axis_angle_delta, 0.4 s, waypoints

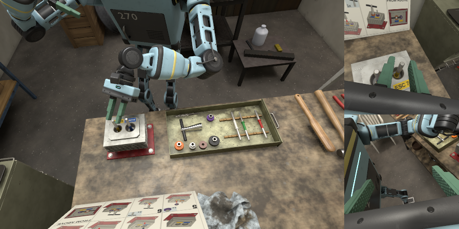R 312 -99 382, -11 83 -55, 99 2 -16, 110. L 638 92 179, 79 -14 -59, -17 -99 0, 26. Base. Camera 913 393 720, -51 -17 -84, -24 97 -5

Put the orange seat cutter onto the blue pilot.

left position: -0.3 4.1 4.1; rotation: -0.02 0.36 0.93 7.4; gripper: 2.9
base: 0.0 0.0 0.0
